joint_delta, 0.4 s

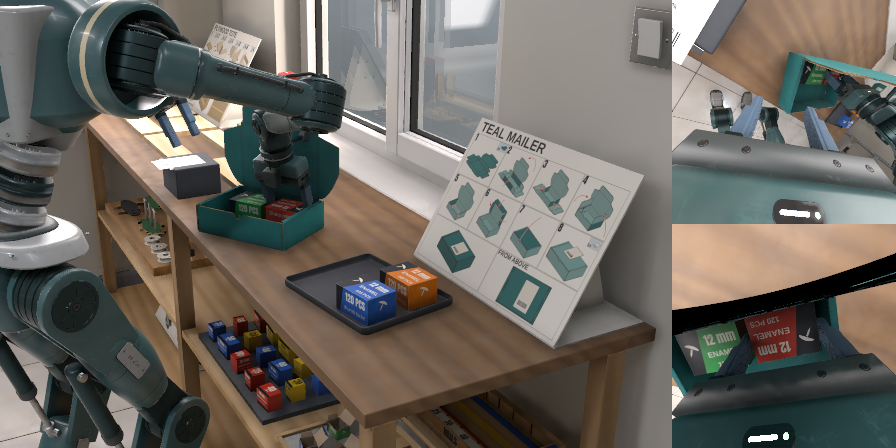R joints 69 33 -96 90 57 -66 61, 514 -139 49, 27 1 -96, 7 -100 1, 85. L joints 84 48 -98 99 105 -55 46, 473 123 175, 2 -51 -86, 5 -86 51, 58. Torso joints 397. Base. Camera -821 -1225 669, 76 55 -36, 58 -81 -1

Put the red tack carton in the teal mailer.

R498499500498498501500505 B500500500
